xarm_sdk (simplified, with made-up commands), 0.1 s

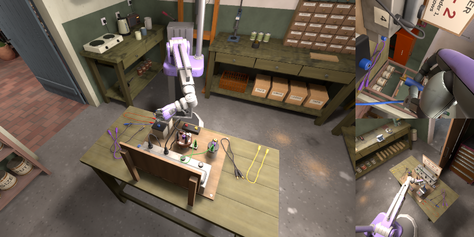R 691 -63 1059, -27 -90 -35, 96 -29 1, 0, tips 19 36 104, 19 59 104, 7 33 70, -8 29 64, -18 31 57. Base. Camera 1377 167 1762, -69 -10 -72, -12 99 -2
arm.set_servo_cartesian([691.2, -62.5, 1058.8, 177.7, 69.7, 71.0])
arm.set_gripper_position(0)
arm.move_thumb(19.2, 36.1, 103.5)
arm.move_index(19.0, 58.8, 104.0)
arm.move_middle(6.9, 32.6, 70.3)
arm.move_ring(-7.6, 29.5, 64.2)
arm.move_little(-17.6, 31.0, 57.2)
base.move(0.0, 0.0, 0.0)

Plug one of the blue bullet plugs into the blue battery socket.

arm.set_servo_cartesian([690.2, -65.8, 1050.2, 176.6, 69.1, 70.2])
arm.move_thumb(19.1, 40.2, 100.8)
arm.move_index(20.2, 52.7, 100.4)
arm.move_middle(6.9, 32.5, 70.1)
arm.move_ring(-8.2, 29.0, 62.8)
arm.move_little(-17.1, 31.1, 57.6)
base.move(-0.1, -0.1, 0.0)
